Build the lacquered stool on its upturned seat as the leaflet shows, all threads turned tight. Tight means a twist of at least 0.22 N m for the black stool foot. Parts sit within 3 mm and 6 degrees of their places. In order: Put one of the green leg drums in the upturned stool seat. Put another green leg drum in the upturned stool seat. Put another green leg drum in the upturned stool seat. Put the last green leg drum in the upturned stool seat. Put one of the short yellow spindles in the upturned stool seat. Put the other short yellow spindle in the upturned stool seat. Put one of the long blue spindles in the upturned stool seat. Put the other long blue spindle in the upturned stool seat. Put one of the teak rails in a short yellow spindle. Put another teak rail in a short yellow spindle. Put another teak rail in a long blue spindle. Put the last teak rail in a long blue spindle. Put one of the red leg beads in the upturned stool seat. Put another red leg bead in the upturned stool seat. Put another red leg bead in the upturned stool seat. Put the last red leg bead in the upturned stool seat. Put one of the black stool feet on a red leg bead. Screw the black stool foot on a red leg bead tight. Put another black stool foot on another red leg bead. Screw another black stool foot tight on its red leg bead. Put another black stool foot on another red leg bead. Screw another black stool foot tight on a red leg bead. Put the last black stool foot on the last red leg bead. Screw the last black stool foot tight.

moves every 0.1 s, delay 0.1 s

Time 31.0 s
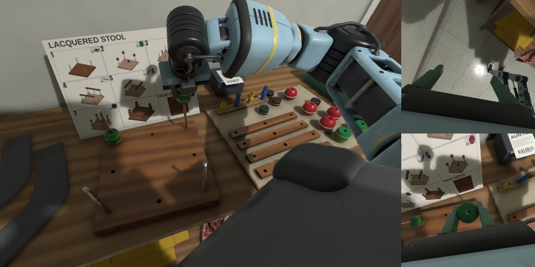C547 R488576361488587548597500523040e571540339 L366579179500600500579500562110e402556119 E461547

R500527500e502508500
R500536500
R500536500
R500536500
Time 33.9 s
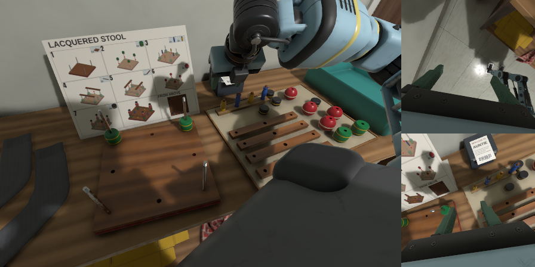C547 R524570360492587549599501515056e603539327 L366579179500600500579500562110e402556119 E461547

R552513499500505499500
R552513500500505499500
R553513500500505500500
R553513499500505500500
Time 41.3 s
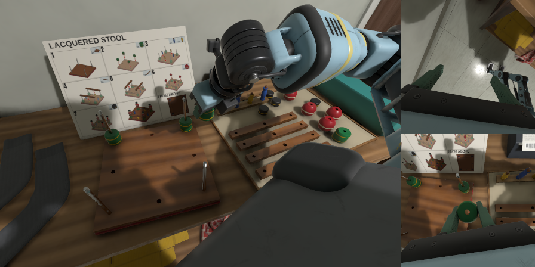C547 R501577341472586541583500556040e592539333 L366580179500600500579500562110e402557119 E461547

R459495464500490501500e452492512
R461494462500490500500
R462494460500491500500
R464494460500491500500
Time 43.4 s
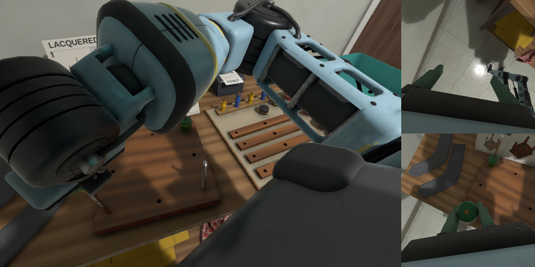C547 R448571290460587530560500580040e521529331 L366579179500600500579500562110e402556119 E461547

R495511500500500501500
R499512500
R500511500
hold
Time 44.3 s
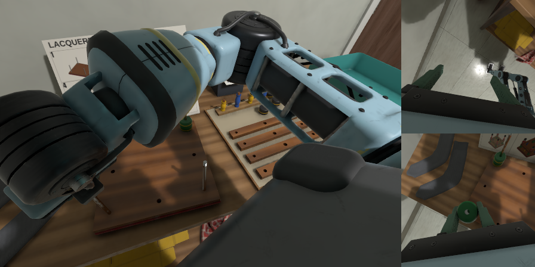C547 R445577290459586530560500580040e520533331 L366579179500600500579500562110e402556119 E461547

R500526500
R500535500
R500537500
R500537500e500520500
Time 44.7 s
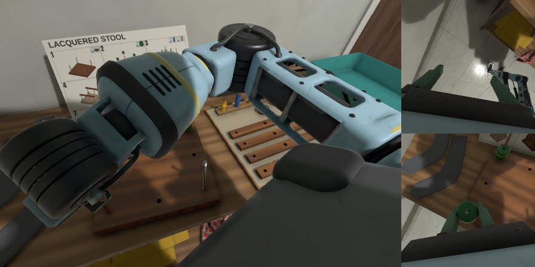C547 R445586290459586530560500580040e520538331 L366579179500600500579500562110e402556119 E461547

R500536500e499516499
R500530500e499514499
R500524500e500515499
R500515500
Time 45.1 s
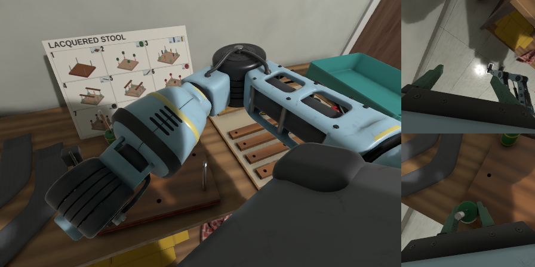C547 R445602290459586530560500580040e519546331 L366580179500600500579500562110e402556119 E461547

R500510500500500500516
R500505500
hold
hold
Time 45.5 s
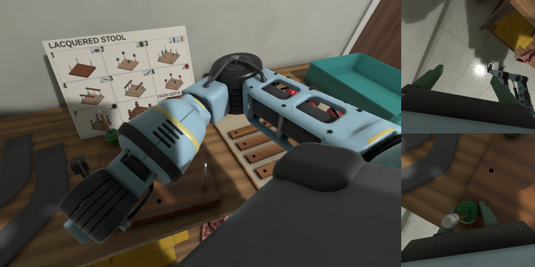C547 R445607291459586530559500580056e519550330 L366580179500600500579500562110e402557119 E461547

hold
hold
R500488500
R500475500
R500461500
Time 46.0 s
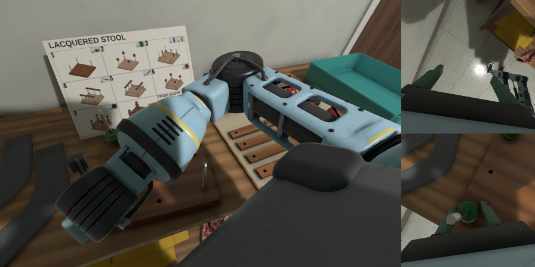C547 R445602290459586530559500580056e520547331 L366580179500600500579500562110e402557119 E461547

R500453500e501471501
R500448501e501468500
R502448503500500500503e505469501
R510456513
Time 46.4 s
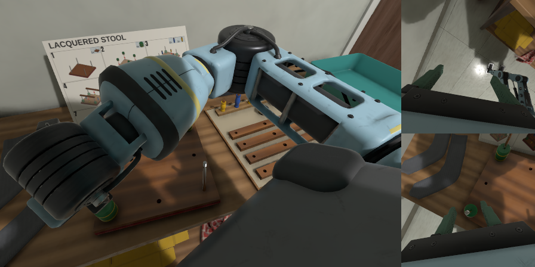C547 R445583291459586530559500580056e520537331 L366580179500600500579500562110e402556119 E461547

R519464525
R527481535
R532494539
R534502539e553506514
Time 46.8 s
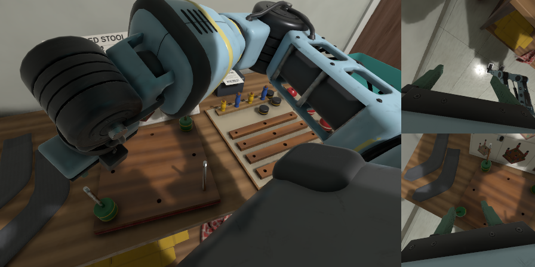C547 R454570302459586530559501580059e532530335 L366580179500600500579500562110e402556119 E461547

R536505539e557508511
R537507538e559508507
R538508537500499500500
R539508534
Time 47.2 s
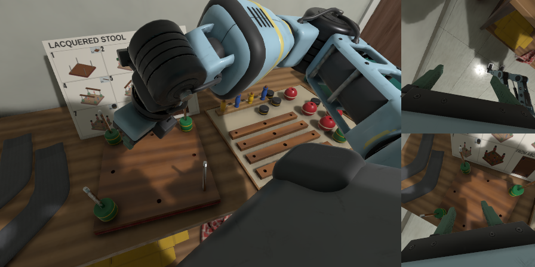C547 R470572319459586530559501581059e557534340 L366580179500600500579500562110e402556119 E461547

R541507533
R542507532
R542508530500500499500e556505484
R544508528
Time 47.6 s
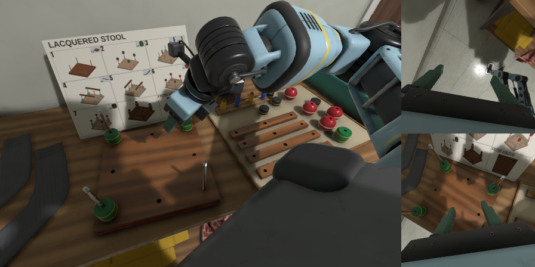C547 R488575333458586529559501581059e583538337 L366579179500600500579500562110e402556119 E461547

R545507527
R547508525500500500500
R547508523500499500500
R548508521
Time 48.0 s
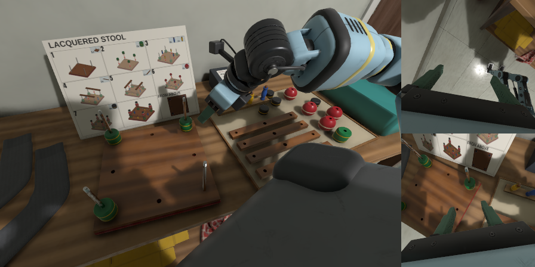C547 R511579345458586529558501582059e610541322 L366580179500600500579500562110e402557119 E461547

R549508519
R550508516
R550507514e533501462
R552508513
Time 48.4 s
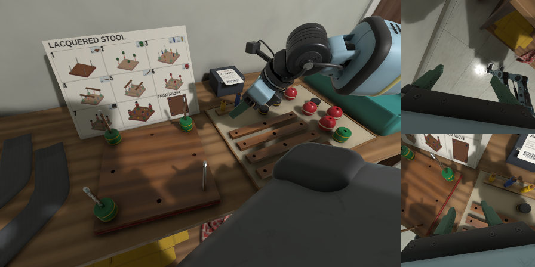C547 R533583352458586529558500582059e626541305 L366580179500600500579500562110e402556119 E461547

R551508510500499500500
R552508508
R552508506e519501461
R553507504e515505463
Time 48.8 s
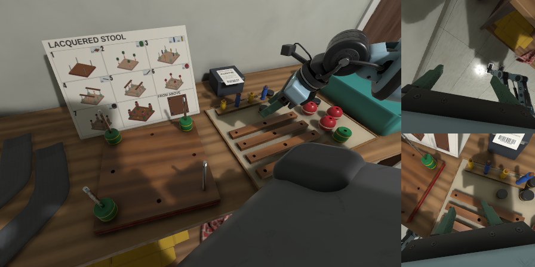C547 R553586355458586529557500582059e634541292 L366579179500600500579500562110e402556119 E461547

R553507502
R553507500
R552508498
R552507496500499500500e506505470
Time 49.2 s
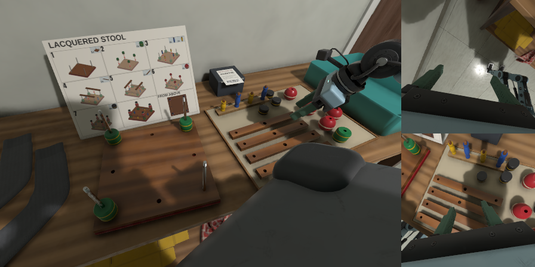C547 R579590355458586529557500582059e640542272 L366580179500600500579500562110e402557119 E461547

R552507494e504507473
R551507493e503507474
R550508492500500499500e502505477
R544508492e501504482
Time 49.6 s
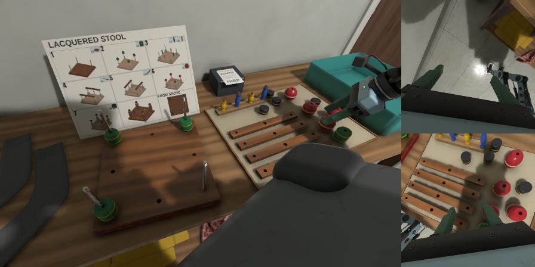C547 R598592352458586528556500583059e641544263 L366579179500600500579500562110e402556119 E461547

R536508493e500505487
R525510495e500504491 Le500500500
R515509496
R506506498
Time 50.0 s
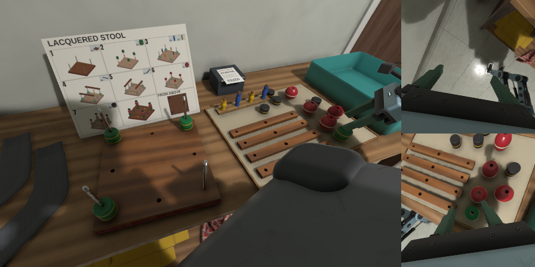C547 R613596349458586529556500583059e642546257 L366579179500600500579500562110e402556119 E461547

hold
R500500500
hold
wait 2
R500511500
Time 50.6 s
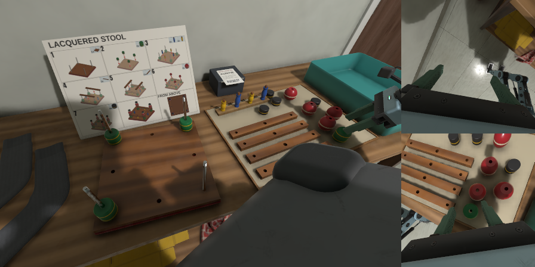C547 R613597349458586528556500583059e642546256 L366579179500600500579500562110e402556119 E461547

R500521500
R501524501
R501522501e499509501 Le500499500
R500518500
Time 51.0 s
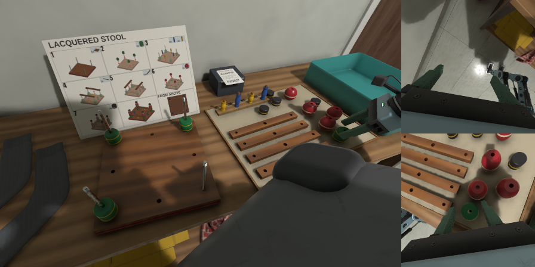C547 R613604349458586528556500583059e641548257 L366579179500600500579500562110e402556119 E461547

R500513500
R500507500
hold
hold
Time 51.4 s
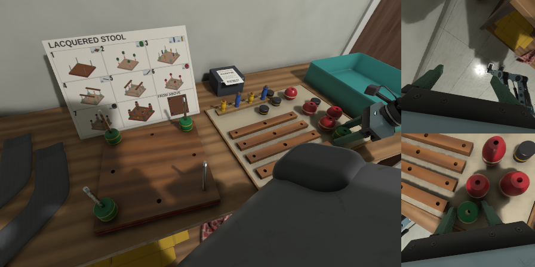C547 R613610349458586528556500583059e641550257 L366579179500600500579500562110e402556119 E461547

R500500500500500500460
R500500500500500500460
R500500500500500500460
R500500500500500500490
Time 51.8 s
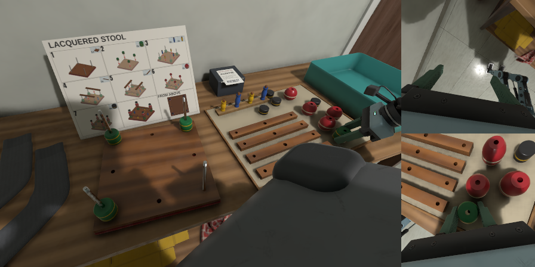C547 R613610349458586528556500583041e641550257 L366579179500600500579500562110e402556119 E461547

R500500500500500500490
R500500500500500500490
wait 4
R500488500
R498475500
R488464497500497500500e501490496
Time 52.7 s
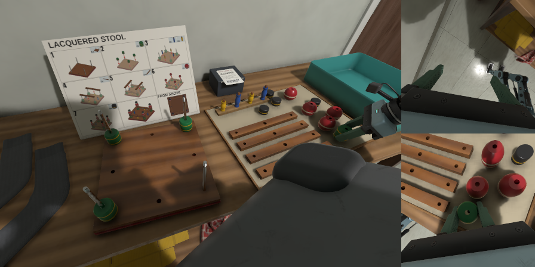C547 R613605349459586528556500583040e641548257 L366579179500600500579500562110e402556119 E461547

R477459494500495500500e500492500
R466464491500491500500
R457473489500487501500
R453480487500484501500
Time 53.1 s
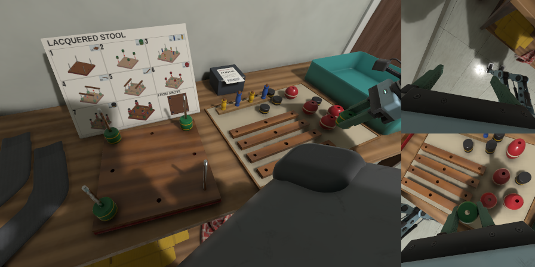C547 R599588346455586523545499589040e642543258 L366578178500600500579500562110e402556119 E461547

R453487485500483500500e499499516
R452490484500482500500e499502518
R453491484500481501500e498501521
R454491482499481501500e497499524
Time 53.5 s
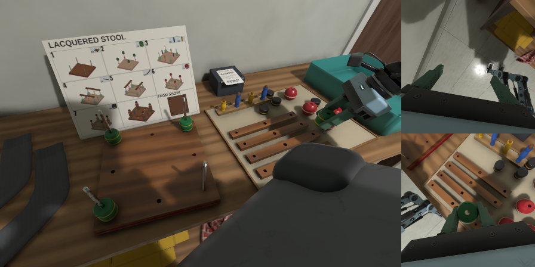C547 R578585339451586511520499598040e641544265 L366579179500600500579500562110e402556119 E461547

R454490482500481500500e496500527
R454490481500481500500
R455491480499482500500
R456491479499482500500
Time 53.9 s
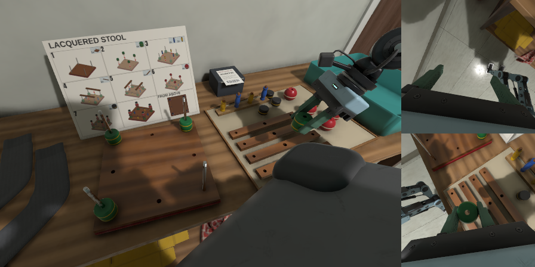C547 R558581332450587496492500600040e639543278 L366580179500600500579500562110e402556119 E461547

R456491479500481501500e487501538
R457490479500481501500
R456490478500482500500
R457491476500482500500
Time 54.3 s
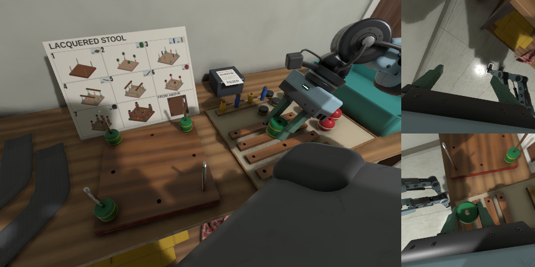C547 R539577322453587482464500593040e632543296 L365580179500600500579500562110e402556119 E461547

R458490476500481501500
R459491475500481501500
R460491475500483500500
R463492477500487500500
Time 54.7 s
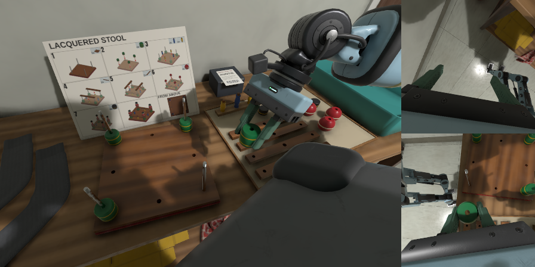C547 R521573312460587471440499580040e618540315 L365580179500600500579500562110e402556119 E461547

R468492480500490500500
R476494485499493500500
R484496490499496501500
R492498495
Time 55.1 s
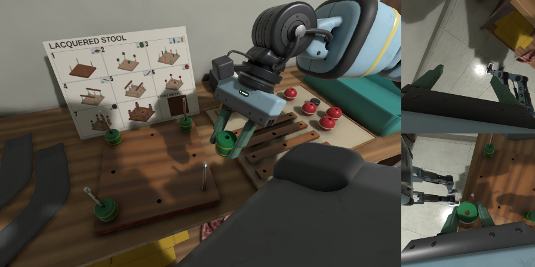C547 R510571305464587466432500573040e607539324 L365580179500600500579500562110e403556119 E461547

hold
hold
hold
hold
R491501496
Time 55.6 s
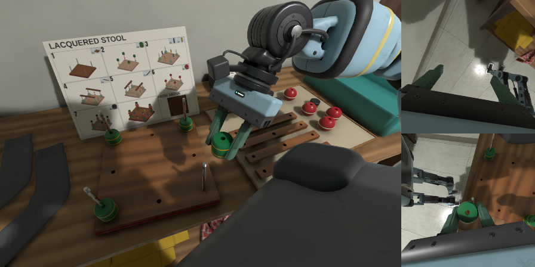C547 R509570305463586466431500573040e605539326 L365580179500600500579500562110e402556119 E461547

R482503493
R480506493
R483508494
R490509497501500501500
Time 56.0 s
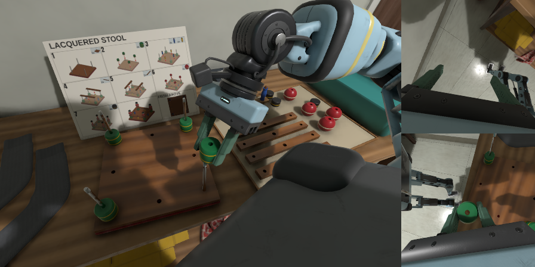C547 R502572302463586466431500573040e599539330 L365580179500600500579500562110e403556119 E461547

R497510499
R500511500
R501510500
R500506500
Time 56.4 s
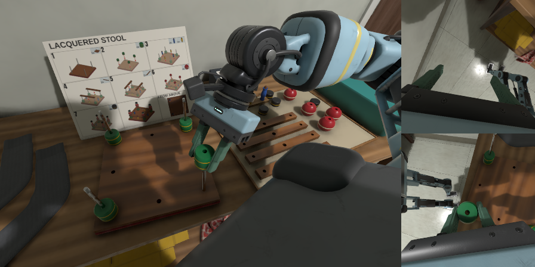C547 R501577302463586466431499573040e597541331 L365580179500600500579500562110e402556119 E461547

hold
hold
hold
R500513500e501500499
R500527500 Le499503501
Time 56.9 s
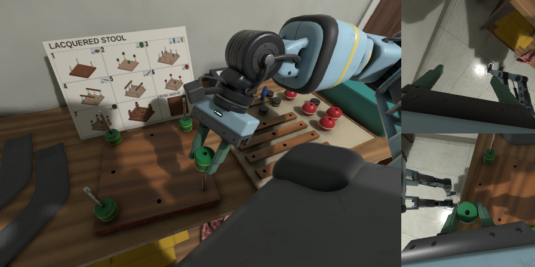C547 R500578302463586466431499573040e597541331 L365580179500600500579500562110e403556119 E461547

R501535500e503510499
R501537500
R500535500
R500536500
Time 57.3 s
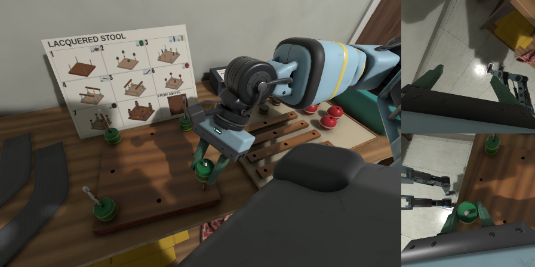C547 R501592302463586466431499573040e598545330 L366579179500600500579500562110e402556119 E461547

R500531500
R500524500
R500515501
R501510500500500499516
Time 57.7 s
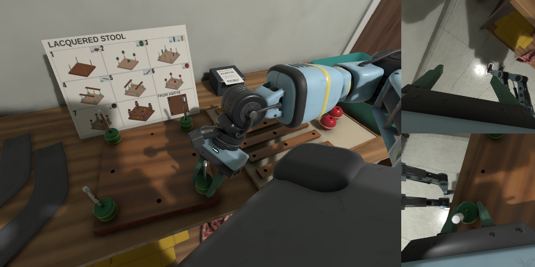C547 R501604302463586466431499573040e597548330 L366579179500600500579500562110e402556119 E461547

hold
R500501500500500500500
hold
R500500500
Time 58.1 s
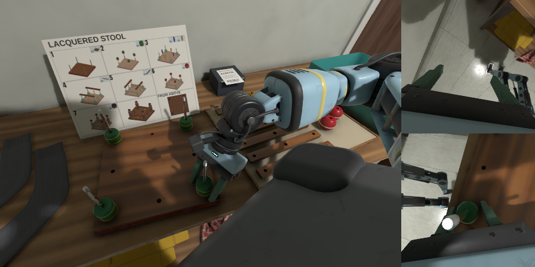C547 R501607302463587466431499573056e597549330 L366579179500600500579500562110e402556119 E461547

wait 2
R500489500
R500476500
R500463500e502485500
R500453501e501482500
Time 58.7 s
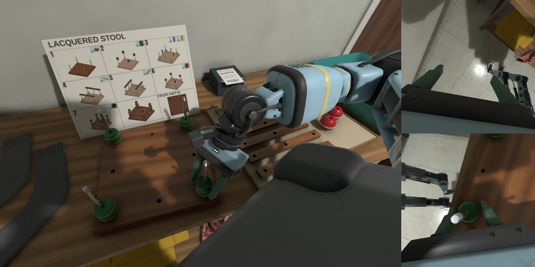C547 R501600302463587466431499573056e598545330 L366579179500600500579500562110e402556119 E461547

R500449503500501500500e501483500
R501451508500502499480e500484500
R505459522502504498500
R507470535503507496500
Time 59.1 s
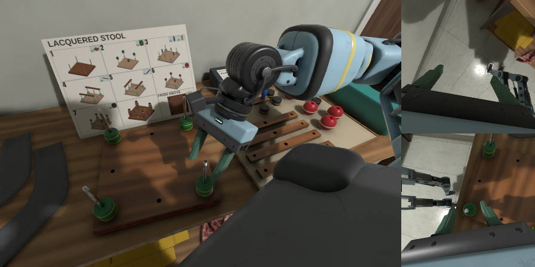C547 R501580303463587467433499574054e598540330 L366579179500600500579500562110e402556119 E461547

R510486544504511494500
R510498548505514493500
R511507550505515492500
R512512549505515492500
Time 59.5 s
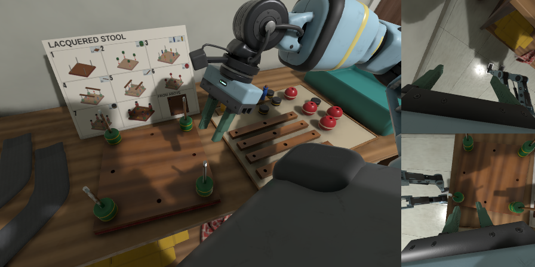C547 R505573321465591478444499583036e600538329 L366579179500600500579500562110e402556119 E461547

R512516549505516491500
R512518549505516491500e495499503
R512518549504515490500
R512517548504515490500
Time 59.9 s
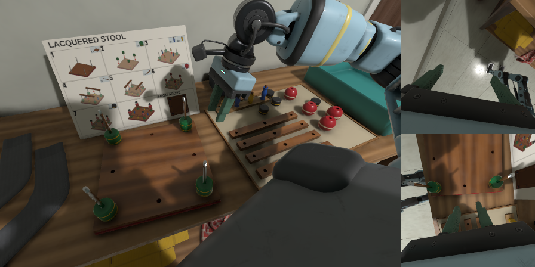C547 R511580344475597492468500595036e599538330 L366579179500600500579500562110e402556119 E461547

R512519547503516490500
R513519548502516490500
R513518547502515490500
R512518545502514491500
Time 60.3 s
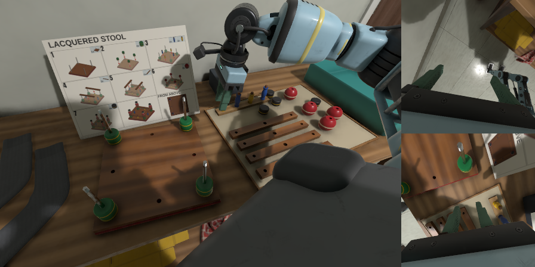C547 R517586362487599498488500599036e594539332 L366579179500600500579500562110e402556119 E461547

R510518540501511493500
R508517533501508495500e484501506
R506515523501505496500e488500504
R503512514
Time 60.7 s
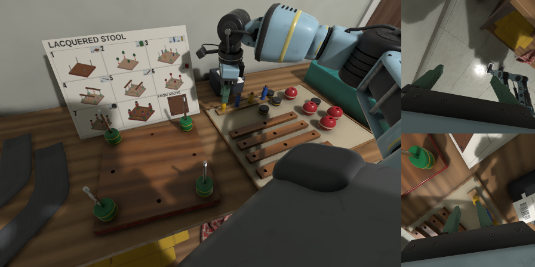C547 R521593379497600500505500600036e586540335 L366579179500600500579500562110e402556119 E461547

R501508507
hold
hold
hold
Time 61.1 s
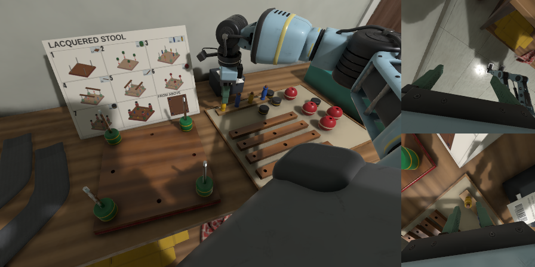C547 R522597383499600500507500600036e584541336 L366579179500600500579500562110e402556119 E461547

hold
R500509500
R500518500
R500521500
R500519500
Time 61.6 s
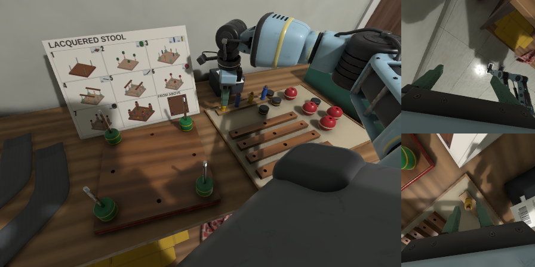C547 R522602383499600500506500600036e584543336 L366579179500600500579500562110e402556119 E461547

R500516500
R500512500
R500506500
hold
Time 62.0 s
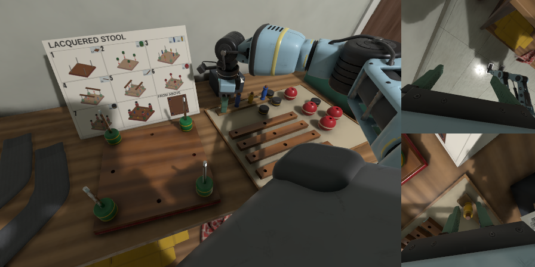C547 R522607383499600500506500600036e584545336 L366579179500600500579500562110e402556119 E461547

hold
R500500500500501500464
hold
R500500500500500500500
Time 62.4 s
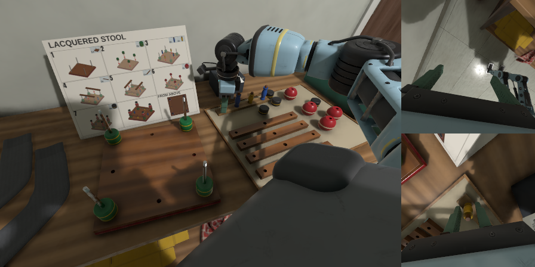C547 R522608383499600501507500600025e584545336 L366579179500600500579500562110e402556119 E461547

hold
hold
hold
R500488500
R499475499
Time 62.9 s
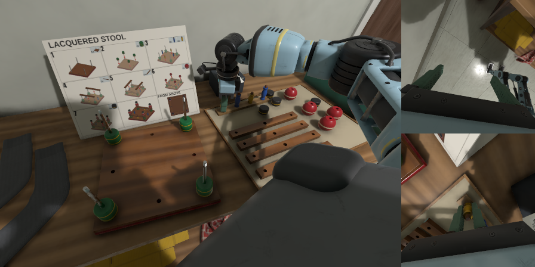C547 R522608383499600500507500600019e584545336 L366579179500600500579500562110e402556119 E461547

R495461497
R490454495
R481452491e488481503
R473456487e482481504
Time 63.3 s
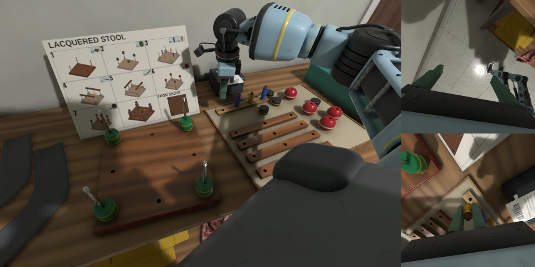C547 R519590382499600501507499600019e583540336 L366579179500600500579500562110e402556119 E461547

R466463482500501500500e477483505
R461471479
R457476478500501500500
R456481478
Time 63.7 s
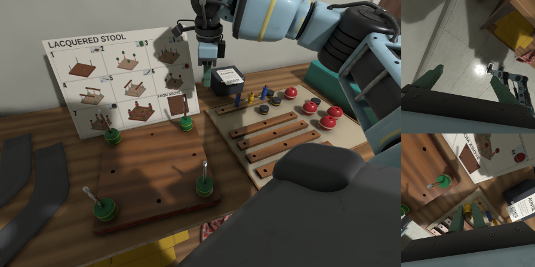C547 R504575374499600501508499600019e574533338 L366579179500600500579500562110e402556119 E461547

R454485476500501500500
R453489476500502500500
R452494475
R453501476
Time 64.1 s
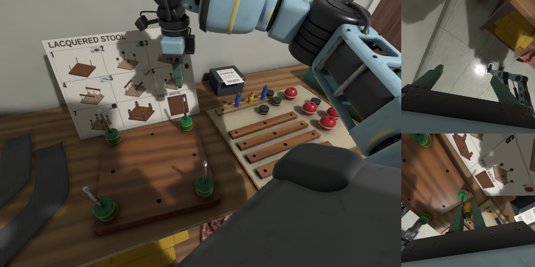C547 R484569364499600501510499599019e558529339 L366579179500600500579500562110e402556119 E461547

R458515479500501500500
R465530482e471510497
R476543488e483515499
R485548492500500501500
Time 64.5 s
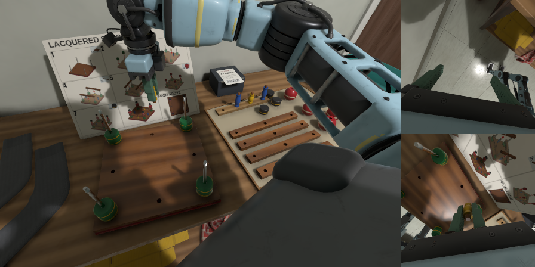C547 R467578355500600501511499599019e543531338 L366579179500600500579500562110e402556119 E461547

R493546496
R496539498
R498529499
R499520500
